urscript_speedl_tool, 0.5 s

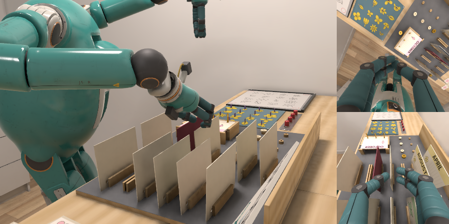R 60 224 752, 43 62 66, 86 -4 -52, 14, tips 0 -16 145, 12 15 146, -12 15 146. L 106 38 1136, 0 100 0, 3 0 -100, 0, tips 0 5 145, 12 -3 146, -12 -3 146. Base. Camera 375, -1 26 97, 100 5 0

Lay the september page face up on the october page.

speedl(in_tool([-0.045, -0.006, 0.038, 0.00, 0.00, 0.00]), a=5) # right
rq_move(228) # right
set_thumb([0.000, 0.000, 0.000]) # right
set_index([0.000, 0.000, 0.000]) # right
set_middle([0.000, 0.000, 0.000]) # right
speedl(in_tool([0.000, 0.000, 0.000, 0.00, 0.00, 0.00]), a=5) # left
rq_move(255) # left
set_thumb([0.000, 0.000, 0.000]) # left
set_index([0.000, 0.000, 0.000]) # left
set_middle([0.000, 0.000, 0.000]) # left
set_base([0.000, 0.000, 0.000])
